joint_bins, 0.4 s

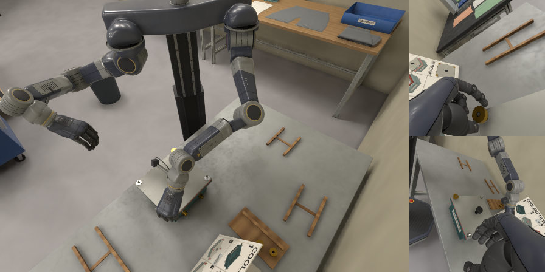R joints 107 70 -69 95 110 -109 -80, 267 -436 321, 0 -1 -100, 26 97 -1, 40, tips 15 19 124, 21 74 126, 4 74 125, -13 75 122, -28 76 109. L joints -14 57 -71 53 36 -50 29, 529 -191 127, 0 0 -100, -76 65 0, 5, tips -3 -33 124, 32 -61 126, 6 -44 70, -10 -41 62, -22 -41 55. Torso joints 753. Base. Camera 855 -88 916, -64 10 -76, 22 97 -5

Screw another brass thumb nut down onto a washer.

128 128 128 128 128 128 128 106 128 128 128 128 128 128 128 128 128 128 128 128 128 128 128 128 128 128 128 128 128 128 52 143 136 128 112 121 128 128 128 128 128 128 128 128 128 128 128 128 128 128
